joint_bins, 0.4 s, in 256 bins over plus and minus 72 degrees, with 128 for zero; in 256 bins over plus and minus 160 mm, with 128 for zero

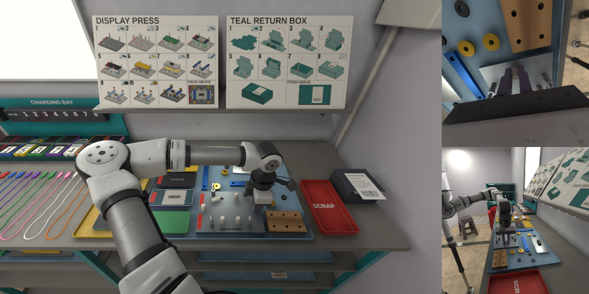R joints -46 101 92 127 82 82 9, 602 -118 38, 0 0 -100, -100 0 0, 15. Torso joints 639. Base. Head 0 38. Camera 255 0 563, 79 0 -62, 0 -100 0

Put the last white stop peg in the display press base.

129 127 130 128 130 127 128 15 128 128 128 128 128 128
